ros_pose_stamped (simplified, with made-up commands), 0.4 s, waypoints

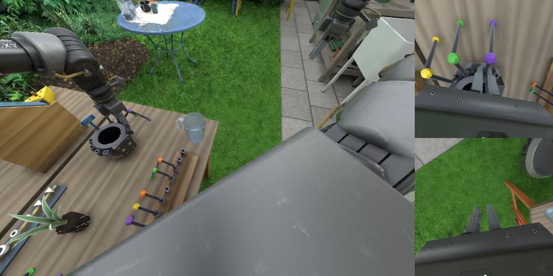R 394 -704 263, 12 7 -99, -54 84 0, 16. L 604 74 108, 0 0 -100, -92 -40 1, 7. Base. Camera 109 -36 553, 46 -28 -84, -51 -86 0
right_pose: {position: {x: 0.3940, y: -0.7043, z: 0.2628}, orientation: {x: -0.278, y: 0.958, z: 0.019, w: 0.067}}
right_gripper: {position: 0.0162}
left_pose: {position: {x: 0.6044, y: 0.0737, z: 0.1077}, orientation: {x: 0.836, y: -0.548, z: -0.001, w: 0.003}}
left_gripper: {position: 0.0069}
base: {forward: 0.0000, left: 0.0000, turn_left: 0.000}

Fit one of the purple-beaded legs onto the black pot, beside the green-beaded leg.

right_pose: {position: {x: 0.3949, y: -0.7045, z: 0.2625}, orientation: {x: -0.278, y: 0.958, z: 0.019, w: 0.067}}
left_pose: {position: {x: 0.6044, y: 0.0735, z: 0.1038}, orientation: {x: 0.836, y: -0.548, z: -0.002, w: 0.003}}
left_gripper: {position: 0.0179}
base: {forward: 0.0001, left: 0.0000, turn_left: 0.000}
